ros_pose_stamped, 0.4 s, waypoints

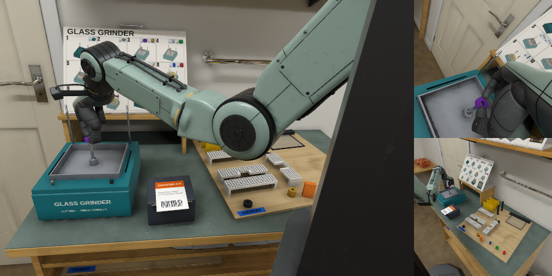R 164 684 166, 0 0 -100, 44 90 0, 10, tips 23 35 129, 24 75 131, 8 54 76, -13 51 68. Base. Camera -291 122 509, 81 38 -44, 44 -90 5
pose: {position: {x: 0.1636, y: 0.6841, z: 0.1662}, orientation: {x: 0.228, y: 0.974, z: 0.000, w: 0.000}}
gripper: {position: 0.0099}
thumb: {thumb_x: 0.0226, thumb_y: 0.0352, thumb_z: 0.1289}
index: {index_x: 0.0241, index_y: 0.0745, index_z: 0.1311}
middle: {middle_x: 0.0078, middle_y: 0.0539, middle_z: 0.0764}
ring: {ring_x: -0.0134, ring_y: 0.0508, ring_z: 0.0675}
base: {forward: 0.0000, left: 0.0000, turn_left: 0.000}

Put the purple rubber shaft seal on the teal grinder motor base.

pose: {position: {x: 0.1635, y: 0.6841, z: 0.1568}, orientation: {x: 0.228, y: 0.974, z: 0.000, w: 0.000}}
gripper: {position: 0.0000}
thumb: {thumb_x: 0.0225, thumb_y: 0.0388, thumb_z: 0.1269}
index: {index_x: 0.0247, index_y: 0.0701, index_z: 0.1295}
middle: {middle_x: 0.0078, middle_y: 0.0539, middle_z: 0.0763}
